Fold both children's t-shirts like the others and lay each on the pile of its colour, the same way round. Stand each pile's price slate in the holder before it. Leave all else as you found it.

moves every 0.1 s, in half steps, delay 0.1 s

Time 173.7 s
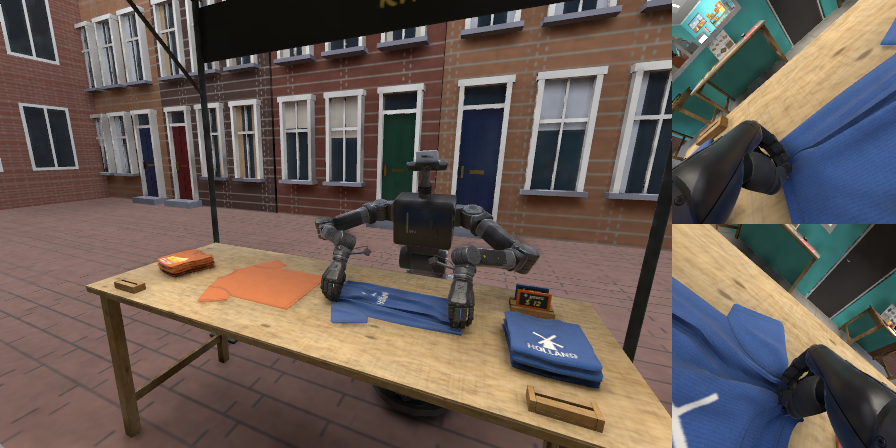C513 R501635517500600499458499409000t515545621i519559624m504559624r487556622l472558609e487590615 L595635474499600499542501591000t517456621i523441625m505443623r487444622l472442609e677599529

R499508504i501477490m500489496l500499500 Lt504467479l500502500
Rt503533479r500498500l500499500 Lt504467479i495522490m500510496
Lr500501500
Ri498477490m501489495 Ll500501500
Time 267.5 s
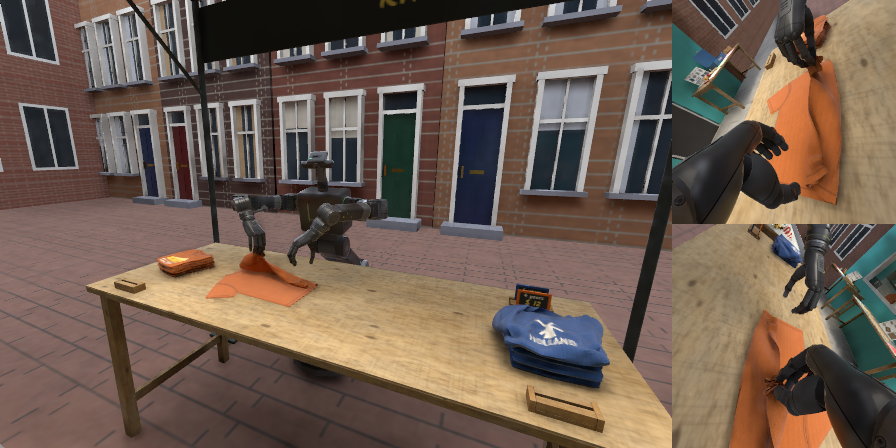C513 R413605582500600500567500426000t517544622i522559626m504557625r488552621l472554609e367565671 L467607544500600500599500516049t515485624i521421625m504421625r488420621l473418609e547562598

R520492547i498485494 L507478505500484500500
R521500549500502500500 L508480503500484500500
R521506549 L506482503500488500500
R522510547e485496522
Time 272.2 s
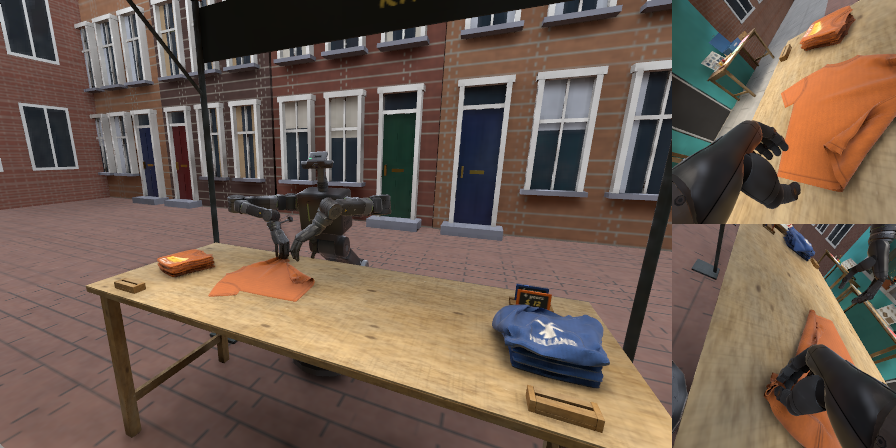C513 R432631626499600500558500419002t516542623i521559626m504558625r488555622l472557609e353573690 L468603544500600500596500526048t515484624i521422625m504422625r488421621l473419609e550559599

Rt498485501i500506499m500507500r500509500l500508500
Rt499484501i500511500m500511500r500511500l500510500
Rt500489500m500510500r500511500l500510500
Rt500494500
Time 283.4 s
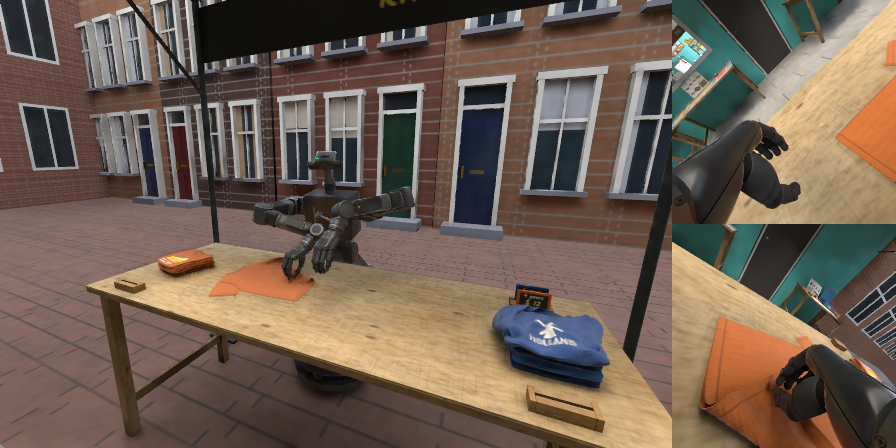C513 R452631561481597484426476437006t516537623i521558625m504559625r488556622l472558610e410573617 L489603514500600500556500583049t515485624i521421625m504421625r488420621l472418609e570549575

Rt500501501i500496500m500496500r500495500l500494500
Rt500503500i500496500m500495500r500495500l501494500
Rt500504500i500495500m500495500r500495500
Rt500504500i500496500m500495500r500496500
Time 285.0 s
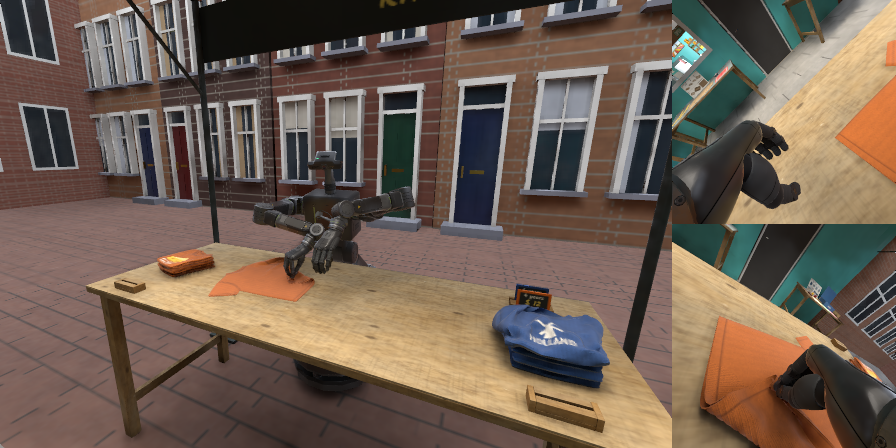C513 R452631561481597484426476437000t513545625i521550625m503547625r488547622l473549610e410573617 L489603514500600500556500583049t515485624i521421625m504421625r488420621l472418609e570549575

R498494502502502498500t504521491i498487494m501495497r500501500
R498490502503506496500t503512495i499492497m501498498r500502500l500502500e504492499
R496488499505508495500t503496499i501503500m501506500r500508500l498509500
R496488499505508495500t503498500i502500500m500503500r500504500l500504499
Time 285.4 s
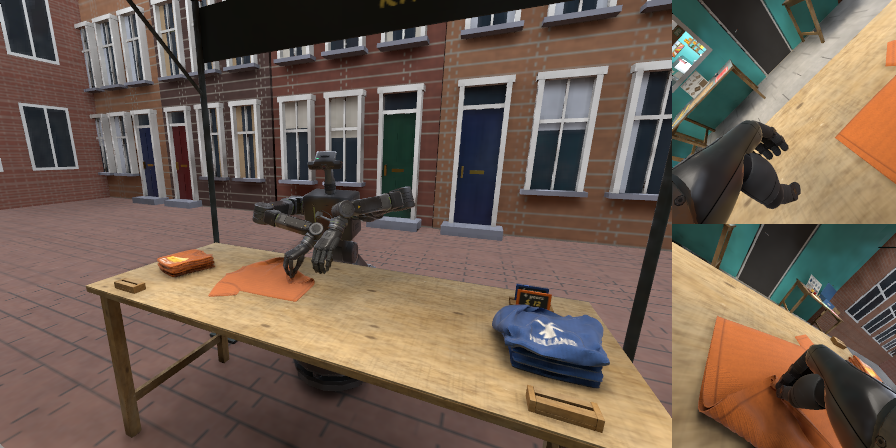C513 R452629561484598487423479440000t514543624i521552626m504550625r488552622l472554610e410572617 L489603514500600500556500583049t515485624i521421625m504421625r488420621l472418609e570549575

R496490499503508494500t502492500i501506500m500508500r500508500l500505500
R496492501503508494500t501497500i500501499m500503500r500502500
R496494501503510494500t501493500i501506499m501507500r500507500l500507500
R496496499505510495500t500498500i500502500m501502500r500502500l500503500
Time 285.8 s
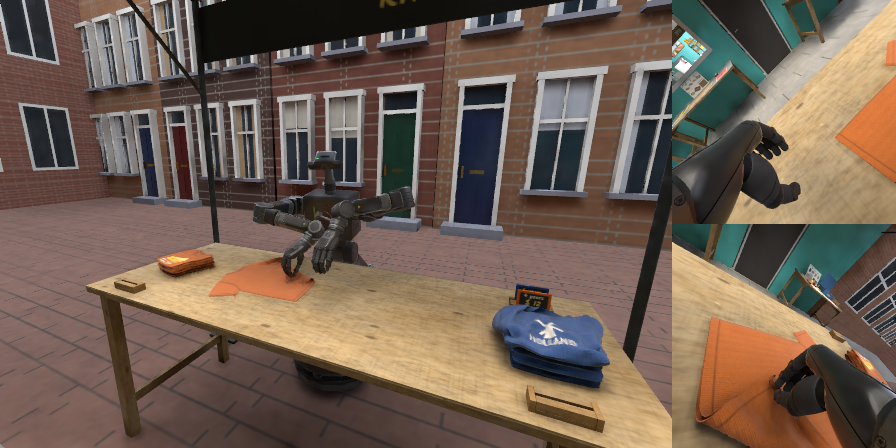C513 R451628561487599491418484444004t515537624i521556625m504557625r488557622l472559609e410572617 L488603514500600500556500583049t515485624i521421625m504421625r488420621l472418609e570549575

R498498500505510493500t500493500i500507500m500507500r500507500l500507500
R498496500503510492500t500498500i500502500m500503500r500502500l500503500
R496496501503510492500t500493500i500507500m500507500r500507500l500508500e500496500
R496496501503510492500t500498500i500502500m500502500r500502500l500502500
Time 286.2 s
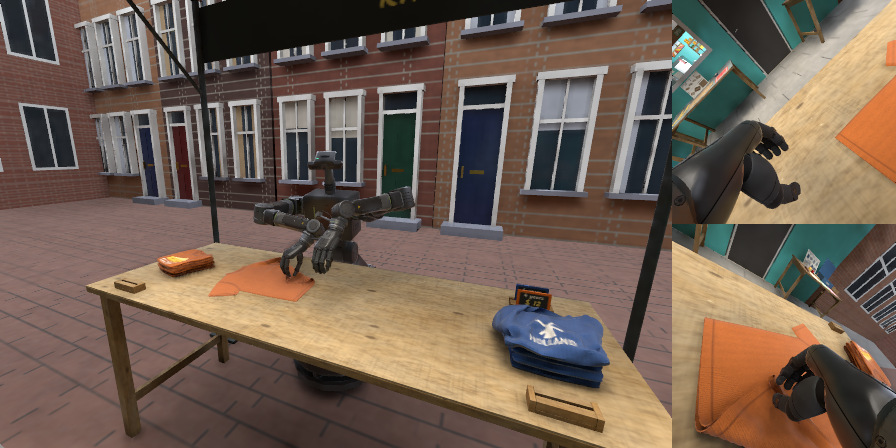C513 R451628560491599495414490450016t515532624i521562625m504563625r488563622l472565609e410573617 L488603514500600500556500583049t515485624i521421625m504421625r488420621l472418609e570549575

R496496499503510492500t500493500i500507500m500507500r500507500l500507500
R496496499505510493500t500498500i500502500m500502500r500502500l500501500e504496499
R496498499505508493500t500493500i500507500m500507500r500507500l500507500
R496496499503508494500t500498500i500502500m500502500r500502500l500502500e504488499
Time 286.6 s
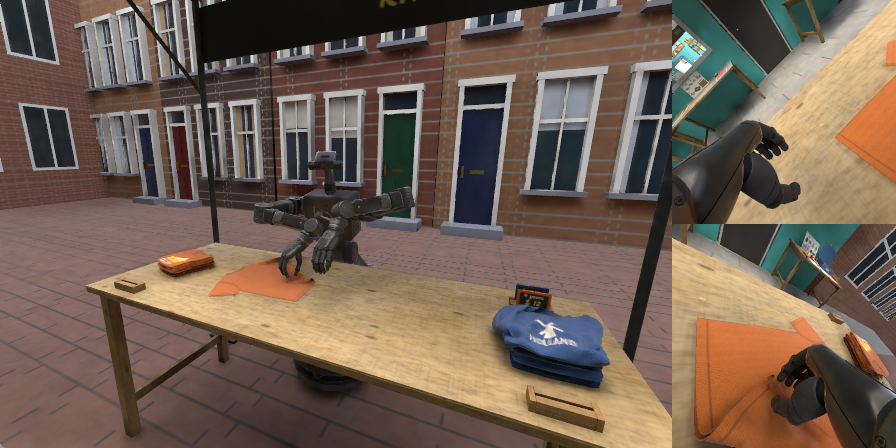C513 R451628560496600498411496455026t515526624i521568625m504568625r488569622l472570609e411572617 L489603514500600500556500583049t515485624i521421625m504421625r488420621l472418609e570549575

R496498499503510494500t500493500i500507500m500507500r500507500l500507500
R498496500503510492500t500498500i500502500m500501500r500501500l500502500
R498502502503508492500t500493500i500507500m500506500r500506500l500507500
R498504502503506494500t500498500i500502500m500501500r500501500l500502500
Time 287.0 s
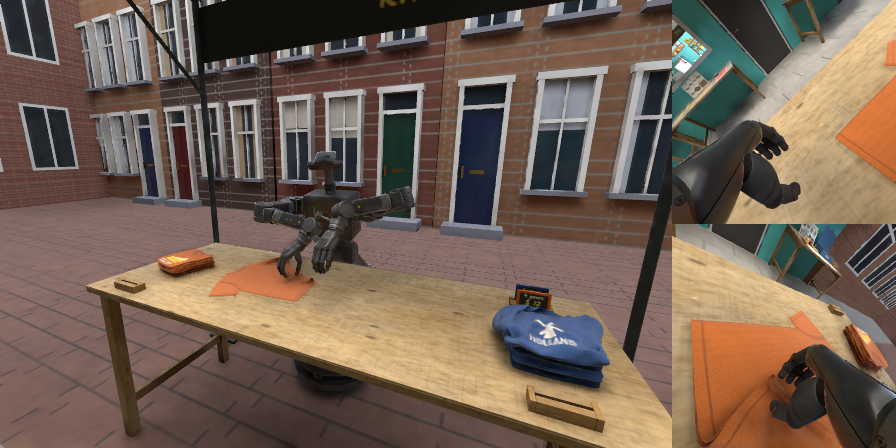C513 R451628560501600500408501461034t515522624i521572625m504572625r488572622l472575610e411572617 L489603514500600500556500583049t515485624i521421625m504421625r488420621l472418609e570549575

R498510502503506496500t500493500i500507500m500507500r500507500l500506500
R498512502501504496500t500498500i500501500m500502500r500502500l500501500
R498516502501504496500t500493500i500506500m500507500r500507500l500506500
R498518502501504496500t500493500i500506500m500506500r500506500l500506500
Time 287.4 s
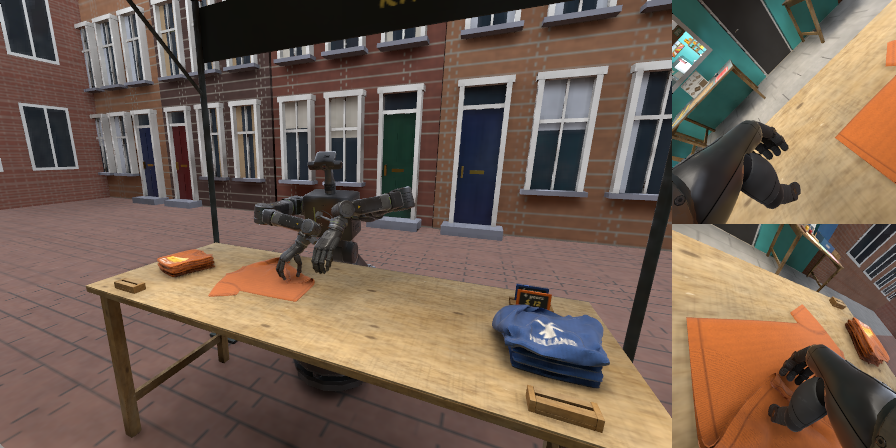C513 R451632560504600502407504464048t515516624i521578625m504579625r488579622l472581610e411574617 L489603514500600500556500583049t515485624i521421625m504421625r488420621l472418609e570549575

hold
R500502502500502498500
hold
R499498504500500500500
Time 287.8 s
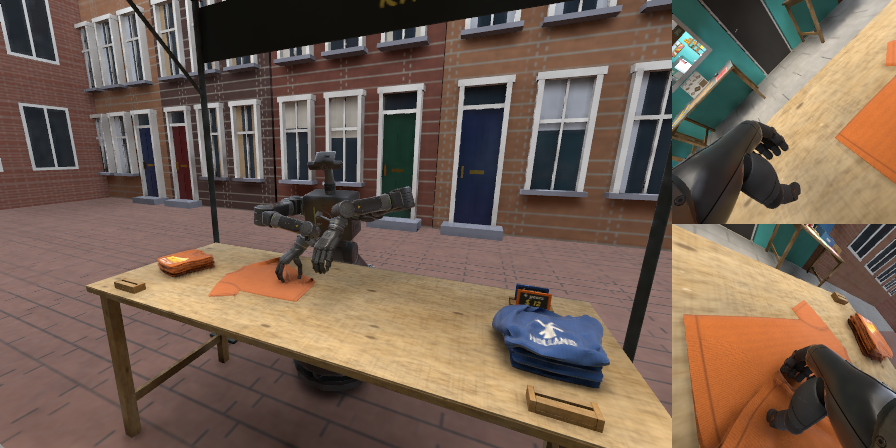C513 R451633560505600502406505465056t514511624i521582625m504582625r487583622l472585610e411575617 L489603514500600500556500583049t515485624i521421625m504421625r488420621l472418609e570549575

hold
R498498502t501504500i500499500m500499500r500495500l501496500
Rt501511499i500495500m500497500r500494500l501494500
Rt500503500i500499500m500499500r500497500l500497500
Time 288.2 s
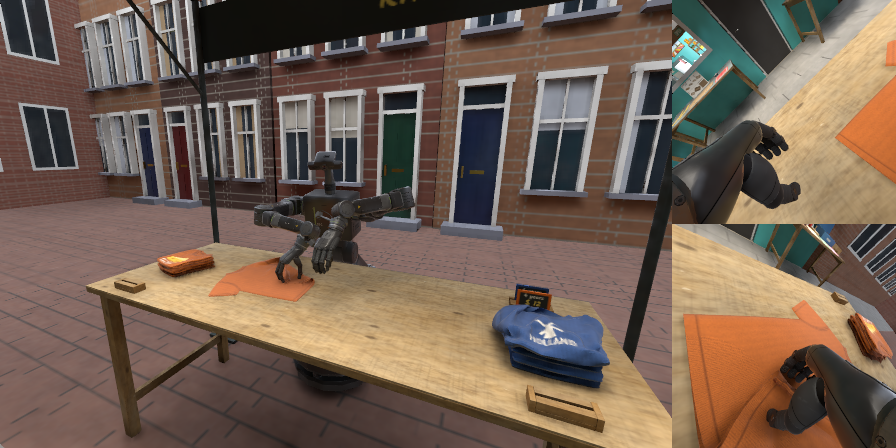C513 R450633560505600502406505465048t515517624i521580625m504581625r488578622l473580610e411575617 L489603514500600500556500583049t515485624i521421625m504421625r488420621l472418609e570549575

Rt500509499i500495500m500497500r500497500l500496500
Rt500499500i500498500r500499500l500500499
Rt500503500m500499500r500497500l500497500
R500500502t500497501i500499500m500498500r500500499l500501500
Rm500498500
Rt500501500i500496500m500495500r500499500l500498500
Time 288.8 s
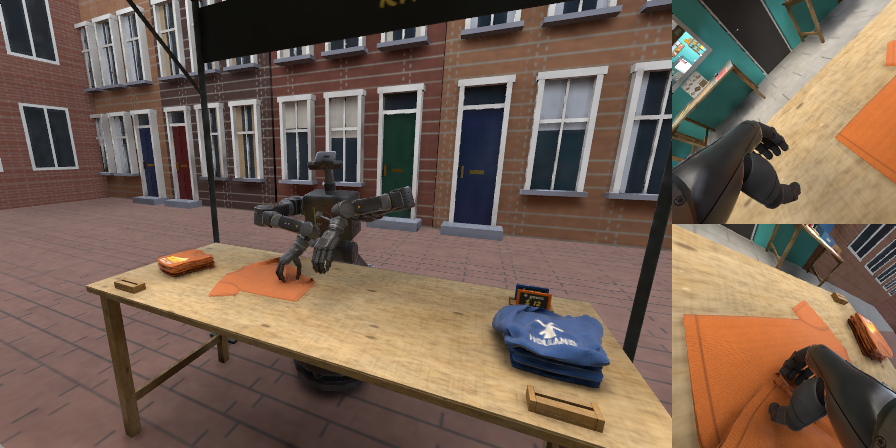C513 R451633559505600502406505465044t515518625i521577625m504577625r488577621l473579609e411575617 L489603514500600500556500583049t515485624i521421625m504421625r488420621l472418609e570549575

Rt500506499m500499500r500496500l500495500
Rt501516497i500493499m500497499r500495500
Rt502522495i500489498m500495499r500495500l500496500
Rt502520495i500489498m500494499l500497500
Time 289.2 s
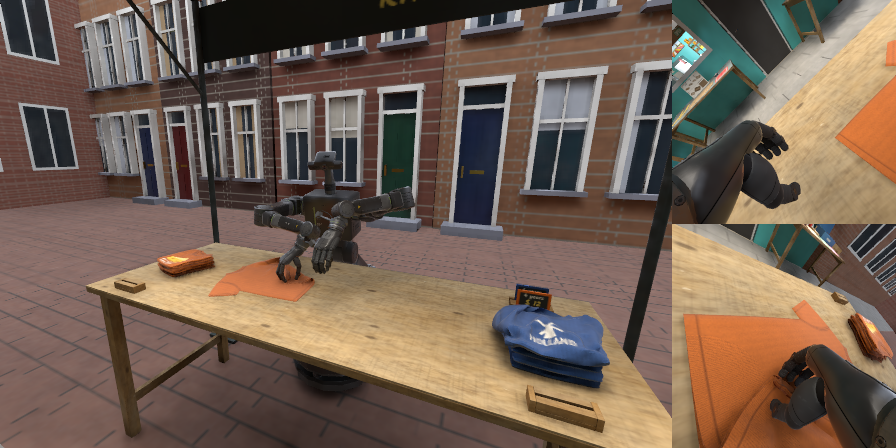C513 R451633559505600502406505465025t516532622i521569625m504574625r488572621l472574609e411575617 L489603514500600500556500583049t515485624i521421625m504421625r488420621l472418609e570549575

Rt501513496i500491498m500494499r500496500l500496500
Rt498486504i500503502m500498501r500498500l500498500
Rt498488505i500504502m500501501r500495500l500495500
Rt499498501i500499500m500499500l500495500
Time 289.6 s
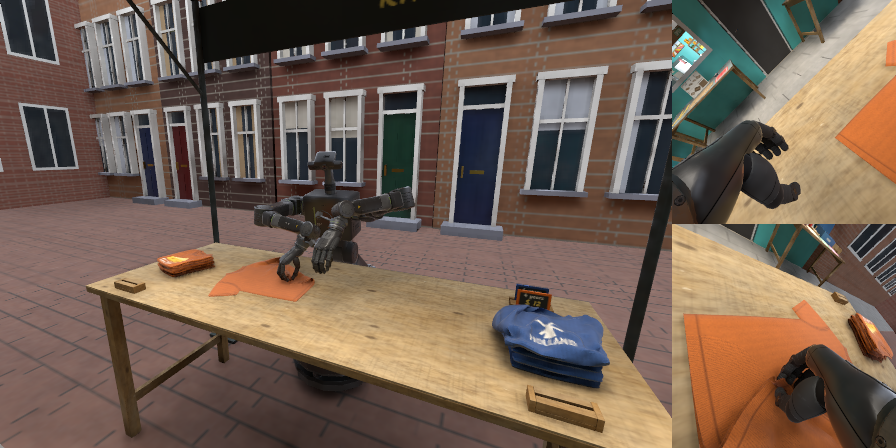C513 R451633559505600502406505465021t515532623i521566625m504569625r488568621l472570609e411575617 L489603514500600500556500583049t515485624i521421625m504421625r488420621l472418609e570549575

Rt502516495i500491497m500495498r500496500
Rt500496501i500500501m500498500r500501500l500501500
Rt499494502i500503501m500501501r500499500l500499500
Rt500499501i500500501m500500501r500498500l500498500
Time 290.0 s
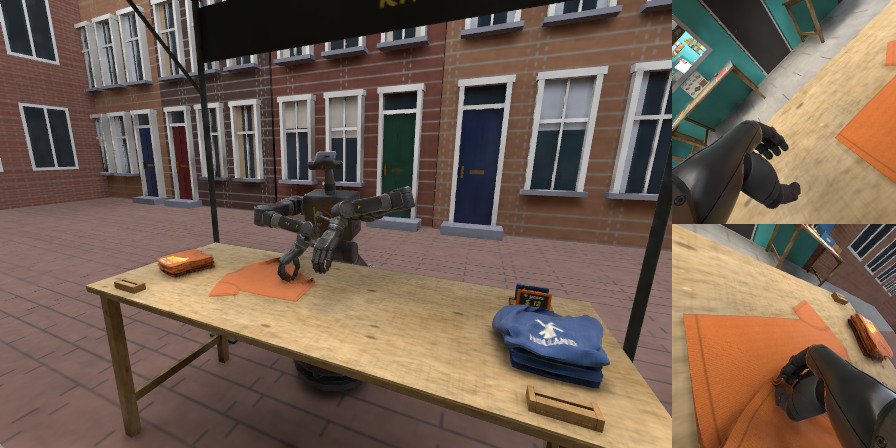C513 R451633559505600502406505465018t515533623i521564625m504568625r488565621l472567610e411575617 L489603514500600500556500583049t515485624i521421625m504421625r488420621l472418609e570549575

Rt500494501i500502500r500501500l500501500
Rt500497501i500499500m500496500r500499500l500499500
Ri500502501m500499501r500499500
Rt500507499i500496500m500499500r500496500l500496500
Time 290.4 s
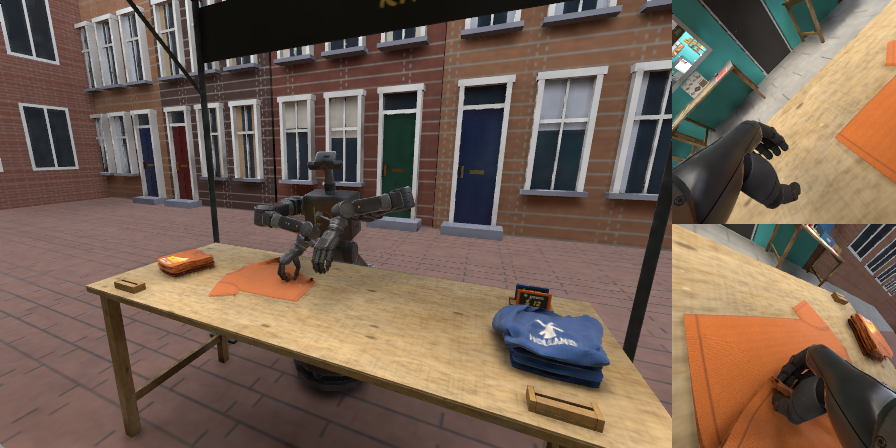C513 R451633559505600502406505465019t515531624i521564625m504565625r488564621l472566610e411575617 L489603514500600500556500583049t515485624i521421625m504421625r488420621l472418609e570549575

Rt501516495i500492498m500498499r500496500
Rt502521493i499488496m500495498l500497500
Rt501512496i500493498m500496499r500497500
Rt501510497i500494498m500497499l500498500
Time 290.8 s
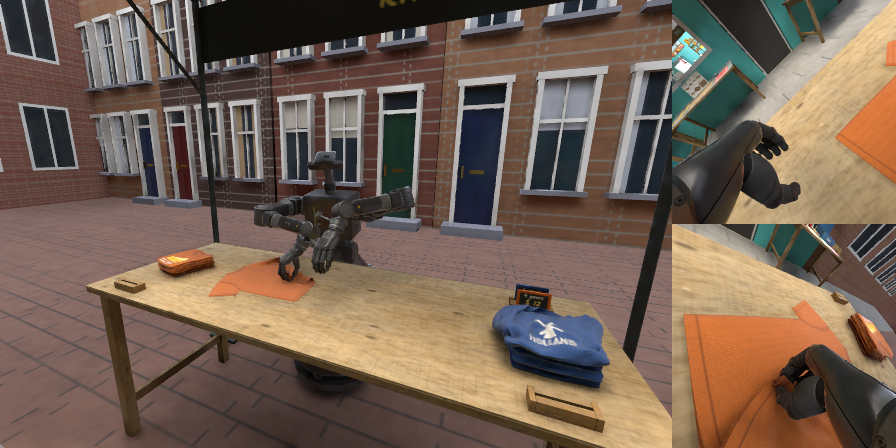C513 R451633559505600502406505465000t516545621i521559624m504561624r488559622l472561609e411575617 L489603514500600500556500583049t515485624i521421625m504421625r488420621l472418609e570549575

Rt501510496i500492497m500498499
Rt501511496i499491497m500497499r500498500l501498500
hold
Rl500498500
Rt501511495i500489497m500498500r500499500
Rr500499500
Rl500499500
Rt502512495i499488496m500498500r500499500l500499500
Rr500499500
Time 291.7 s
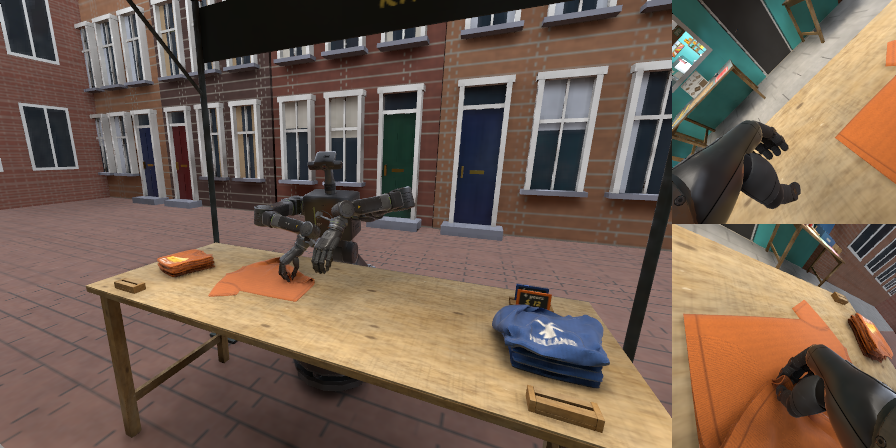C513 R451633559505600502406505465000t516546621i521559625m504558624r488555622l472557609e411575617 L489603514500600500556500583049t515485624i521421625m504421625r488420621l472418609e570549575

Rr500498500l500499500
Rt502513495m500497499l500498500
Ri499487495
hold
Rt502513494i499486495r500499500
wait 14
R503488506500496500500 L493498507
R507478509498492502500 L486498510500502500500t500501500
R509470509497488504500 L480498511
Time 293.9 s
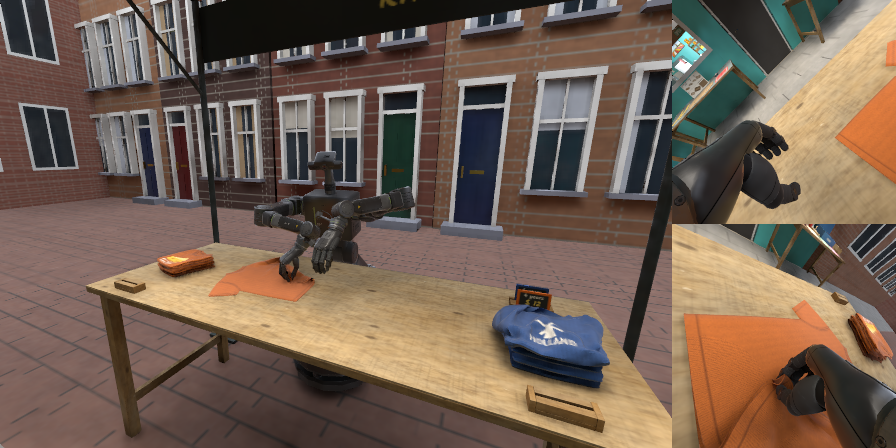C513 R451632560505600502407505464000t516546621i521559626m504557624r488553621l472556609e410574617 L488603514500600500556500583049t515485624i521421625m504421625r488420621l472418609e569549575

R511468510497488504500 L478500513500502500500i500499500m500499500r500499500l500499500
R515466510497486504500e504470501 L476504513500504500500
R516468512497484504500e502464502 L474506515t500501500i500499500l500499500
R518470515497484504500e502470502 L471508516500504500500i500499500
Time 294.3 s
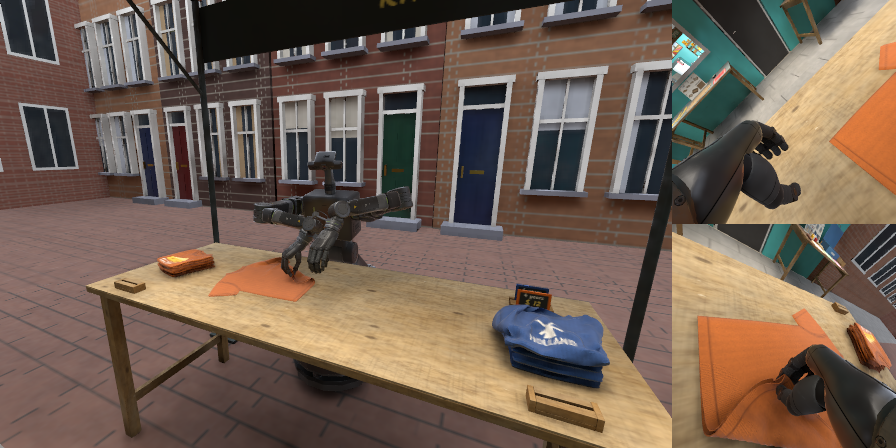C513 R454626561501600500411501455000t516546621i521559626m504557624r488553621l472556609e411568617 L483604516500600500558500581051t514486624i521420625m504420625r488420621l472417609e566548574

R518476517497482504500e500480502 L469512518t501502500i500499500m500499500r500499500l500499500
R518478517497482504500e500482502 L467516518498504500500i500499500
R520480517497482504500 L467518518498504500500i500498500m500498500r500498500l500499500
R522480519497480504500 L467520518500504500500t500501500i500499500l500499500
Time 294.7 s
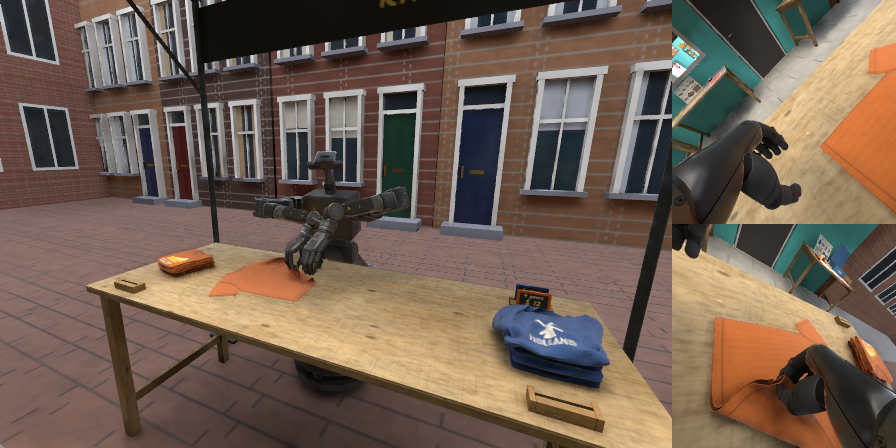C513 R457621564499600499417498444000t516546621i521559626m504557624r488553621l472556609e410564618 L477607519500600500560500580053t515487624i521419625m504419625r488419621l472416609e562549573

R523480521497478504500 L465520519500504500500i500499500l500499500
R523482523497480504500 L465524519500504500500
R523486523497480504500 L463526521t500501500e469504492
R523488523495480503500 L461532521500502500500e469506492
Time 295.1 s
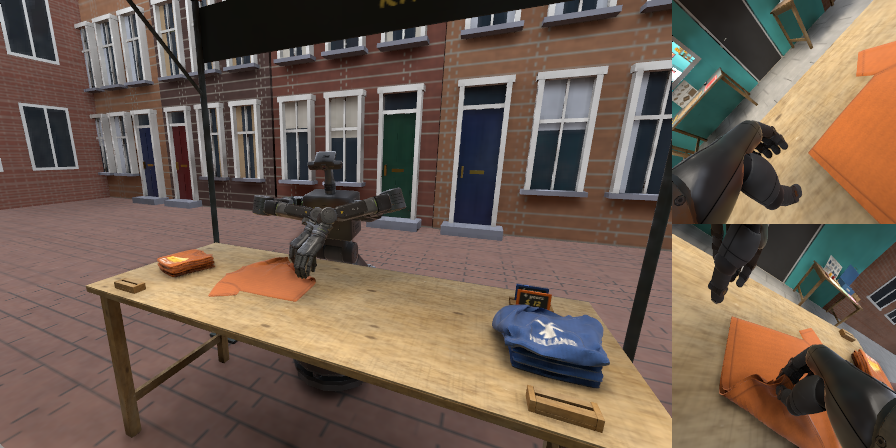C513 R463618569496600496427494432000t516546621i521559626m504557624r488553621l472556609e410562618 L469613523500600500562500578055t515488624i521418625m504418625r488417621l472415609e557550571

R523490525496480501500 L456540524e461510490
R522496527498482502500 L458548522500502500500e463514491
R521498525498482502500 L465546519
R522500527500482502500 L478542513500502502500
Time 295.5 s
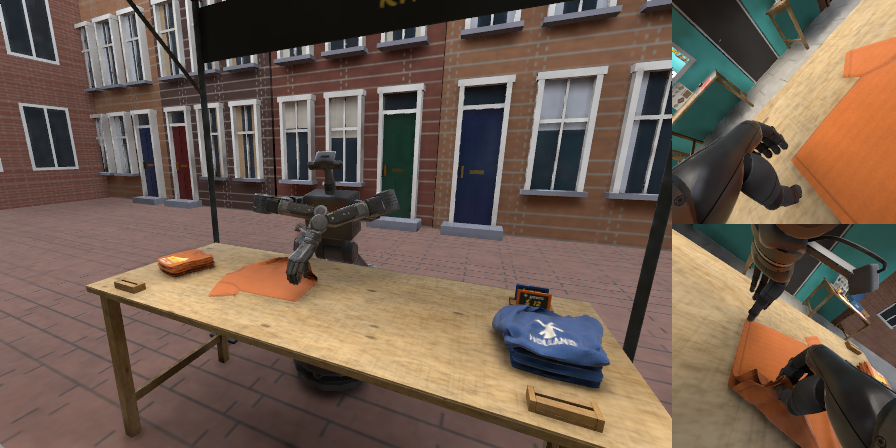C513 R467617573495600493437491422000t516546621i521559626m504556624r488553621l472556609e411560619 L461622527500600500563500577056t515489624i521418625m504418625r488417621l472415609e549552569

R520504529500484500500 L491540507
R518504527500484500500 L498532502
R517506525500486500500 L500528502
R515506524500488500500 L500522502498500500500
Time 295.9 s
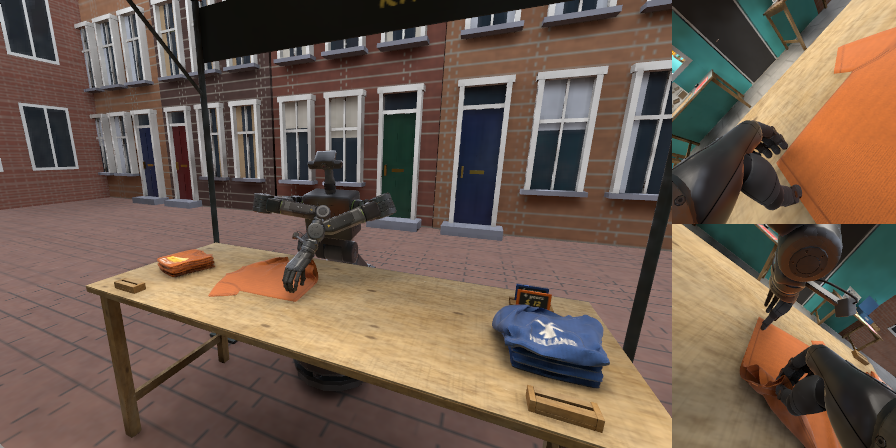C513 R471618578495600493446491416000t516546621i521559626m504556624r488553621l472556609e410561619 L460629528500600500564500577056t515489624i521418625m504418625r488417621l472415609e548556568

R513506522500490498500 L499518504
R508504513 L499510504
R501500506500498500500
hold
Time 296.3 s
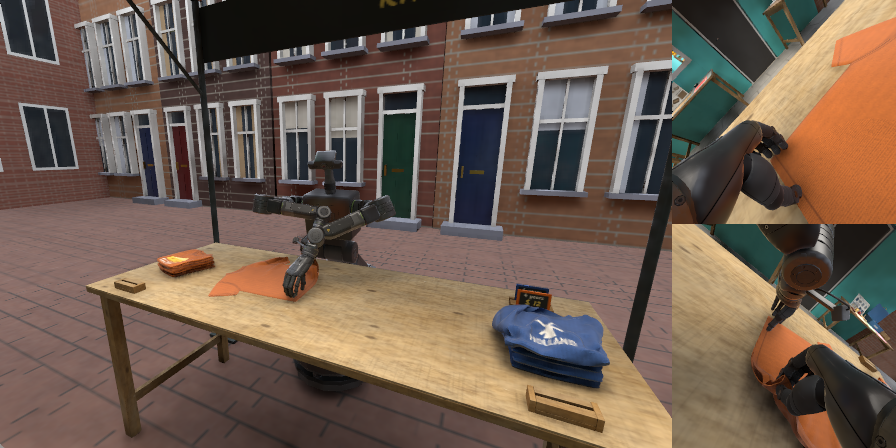C513 R473619581496600492450492414000t516546621i521559626m504556624r488553621l472556609e411561618 L460633528500600500564500577056t515489624i521418625m504418625r488417621l472415609e548558568

hold
L500498502
hold
R500498502
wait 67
L500498502
L500502502
L500504502
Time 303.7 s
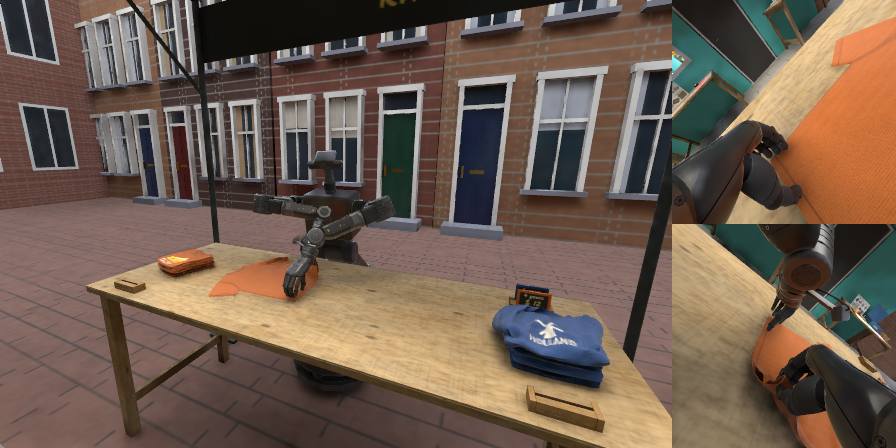C513 R473619581496600492451491414000t516546621i521559626m504556624r488553621l472556609e411561618 L460633528500600500564500577056t515489624i521418625m504418625r488417621l472415609e548558568

L500506502
L498504502
L497504504
L499504504
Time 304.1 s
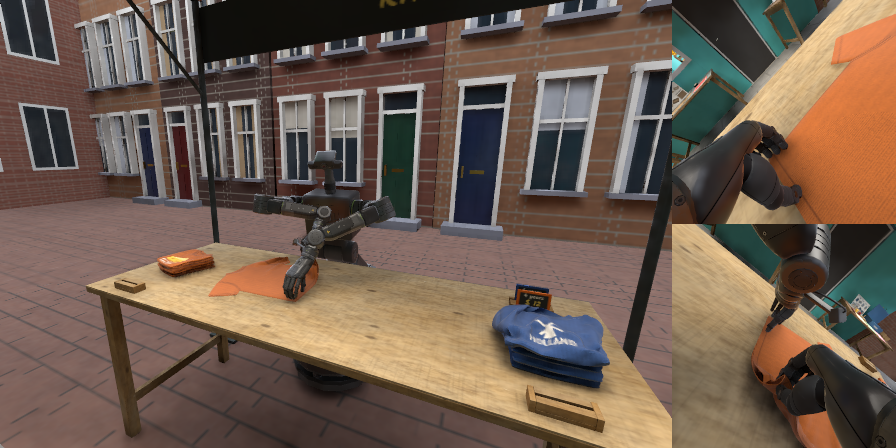C513 R473619581496600492451491414000t516546621i521559626m504556624r488553621l472556609e411561618 L460634527500600500564500577056t515489624i521418625m504418625r488417621l472415609e547559567

L499506504
L500506502
L500506502
Li500499500
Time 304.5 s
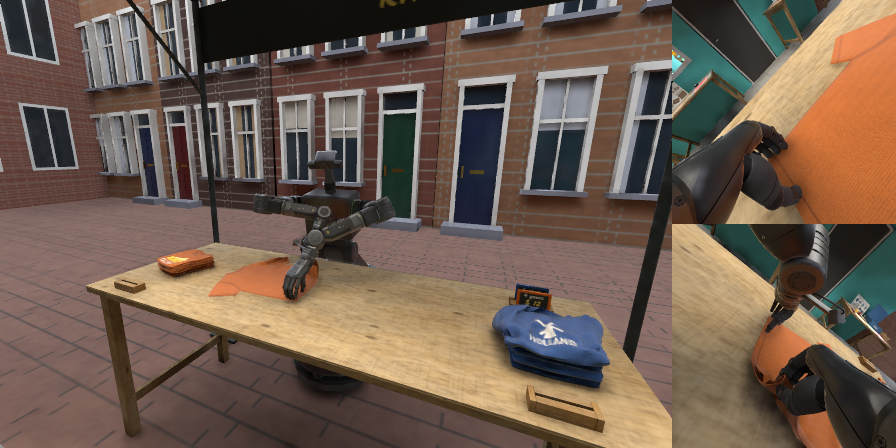C513 R473619581496600492451491413000t516546621i521559626m504556624r488553621l472556609e411561618 L460635527499600499564501577056t515489624i521418625m504418625r488417621l472415609e547559567

Lm501499500
hold
Lt500499500
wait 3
Lt500498500i500501500m499500500r500501500l500501500
Lt500497500r500505500l500506500
Lt501488499i500506500m500503500r500506500
Lt501479497i500510499m500505499
Lt502475496i500512498m500507499r500503500l500502500
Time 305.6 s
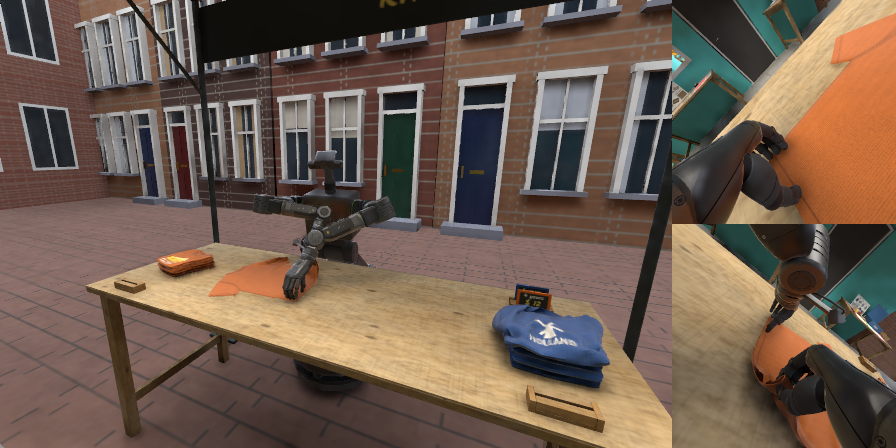C513 R473619581496600492451491414000t516546621i521559626m504556624r488553621l472556609e411561618 L460635527500600500564501577044t515480624i521423625m504420625r488423621l472421609e547559567

Lt502480496i500512498m500508499r500505500l500505500
L501504504t501488497i500510499m500508500r500507500l500507500
Lt500493498i500509499m500507500r500507500l500507500
L501504504t500497500m500505500r500506500l500506500
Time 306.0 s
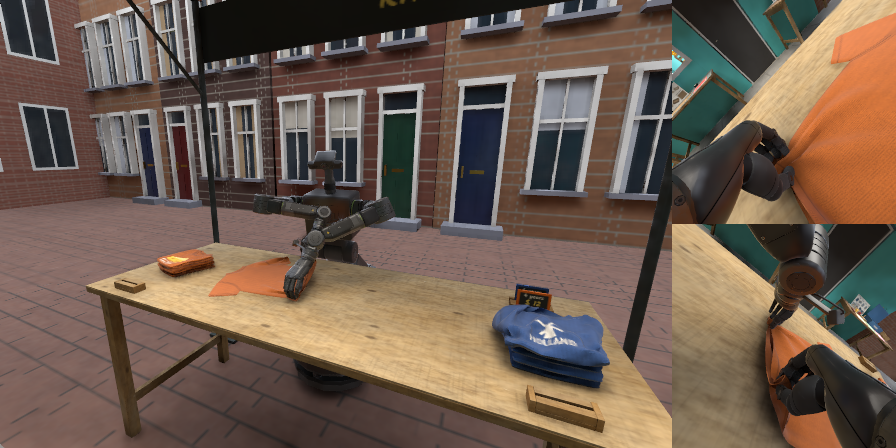C513 R473619581496600492451491414000t516546621i521559626m504556624r488553621l472556609e411561618 L460635527499600499564501577015t517461620i521434624m504429624r488429621l472427609e547559567

Lt499502502i500502501r500506500l500506500
Lt499506503i500499501m500501501
L501506504t499507502m500501501r500504500l501504500
Lt499506502i500498501m500501501r500503500l501503500
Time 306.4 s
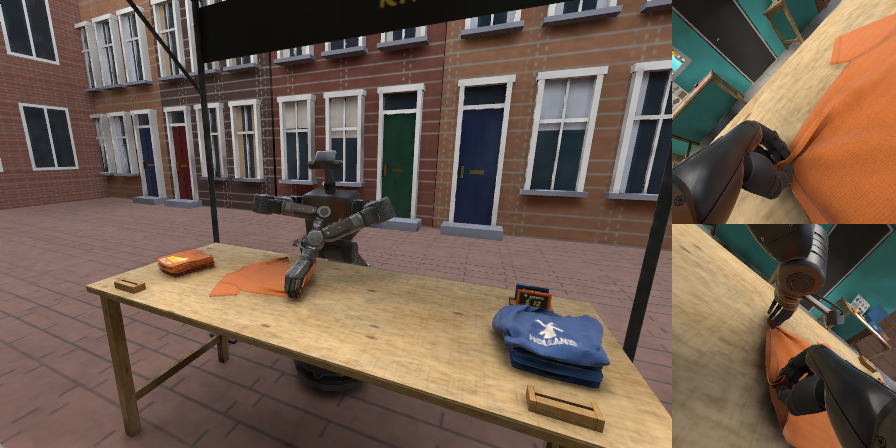C513 R473619581496600492451491414000t516546621i521559626m504556624r488553621l472556609e411561618 L460635527499600499564501577013t516463622i521438624m504433624r488435621l472433609e547560567

Lt499505502r500501500l500501500
Lt499507502i500496501m500498501r500498500l500498500
L502506502t499505502r500499500l500499500
Lt500497499i500501500m500501500r500501500l500501500
